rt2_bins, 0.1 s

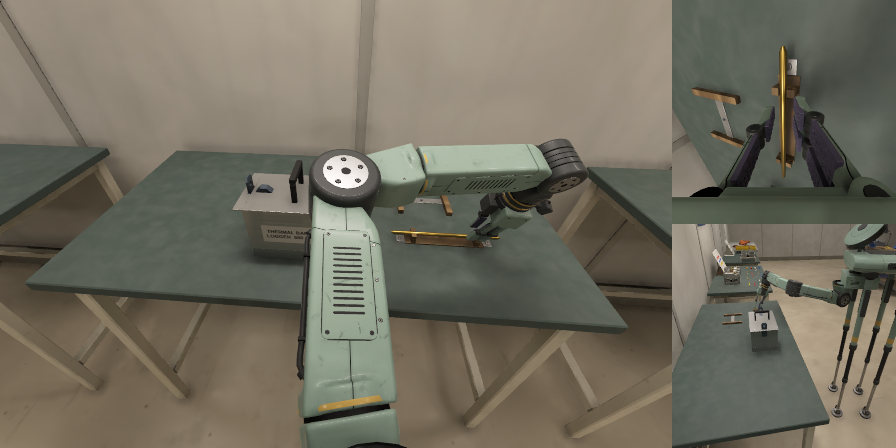R 842 -103 63, 36 21 -91, -88 -25 -40, 24. Base. Camera 235 31 516, 71 28 -65, 36 -93 0

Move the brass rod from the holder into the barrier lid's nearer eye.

0 128 132 125 128 128 128 205 128 128 128
